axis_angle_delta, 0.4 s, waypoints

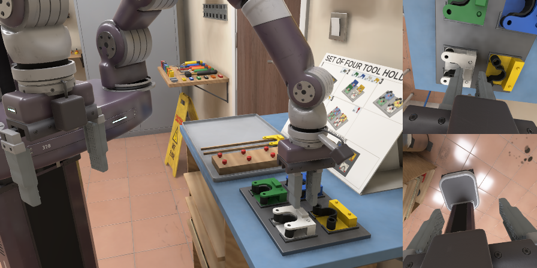R 312 -159 229, 0 0 -100, 0 -100 0, 94. L 514 200 71, 1 0 -100, 67 74 1, 25. Base. Camera 706 -377 444, -56 74 -37, 81 59 -4

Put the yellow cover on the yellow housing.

right position: 0.0 0.0 0.0; rotation: -0.08 -1.00 -0.02 0.1
left position: -4.9 9.0 1.7; rotation: 0.02 0.02 -1.00 17.5; gripper: 3.6
base: 0.0 0.0 0.0
